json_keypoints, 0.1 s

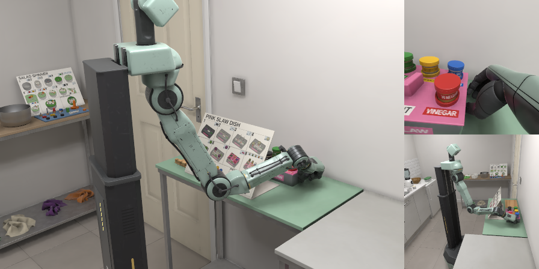R 731 36 27, 12 45 -89, 99 4 16, 20, tips 18 37 148, 30 75 150, 8 76 150, -13 48 79. Base. Camera -447 -1449 891, 39 86 -33, 90 -43 -4
{"arm": {"points": [716.5, -17.3, 133.3, 711.5, 35.5, 23.8, 751.0, 37.1, 30.1], "thumb": [18.4, 36.8, 148.4], "index": [30.2, 75.5, 149.9], "middle": [8.0, 76.4, 150.0], "ring": [-13.2, 48.4, 79.4]}, "base": [0.0, 0.0, 0.000]}

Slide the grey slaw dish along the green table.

{"arm": {"points": [715.8, -11.8, 133.0, 709.6, 41.4, 23.6, 751.1, 43.1, 30.1], "thumb": [22.3, 34.8, 149.3], "index": [31.2, 76.5, 149.9], "middle": [8.0, 76.6, 150.0], "ring": [-13.2, 48.3, 79.5]}}
